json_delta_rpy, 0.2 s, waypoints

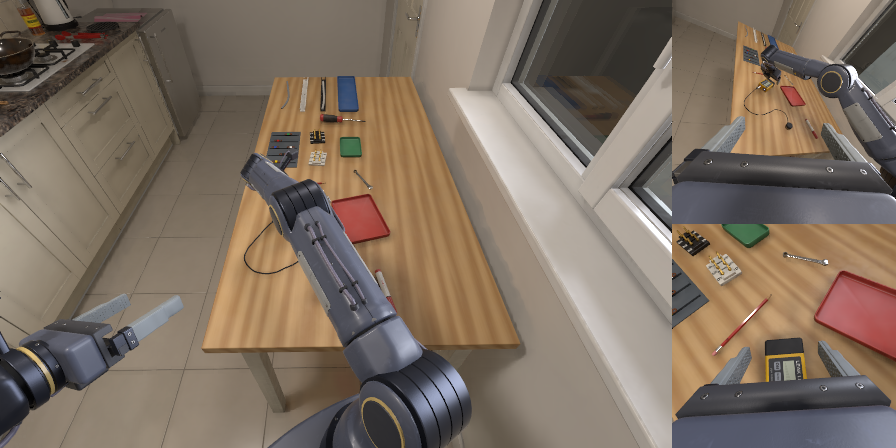R 704 -452 64, 12 -61 -78, -98 -20 0, 96. L 390 16 328, 39 -83 -40, -75 -54 38, 110. Camera 35 -50 748, 53 -43 -73, -63 -78 0

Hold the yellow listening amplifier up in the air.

{"right": {"position": {"x": 3.5, "y": -14.9, "z": -29.2}, "rotation": {"roll": -0.3, "pitch": -0.3, "yaw": 0.0}, "grip": 0.74}, "left": {"position": {"x": 0.2, "y": -0.3, "z": 0.0}}}
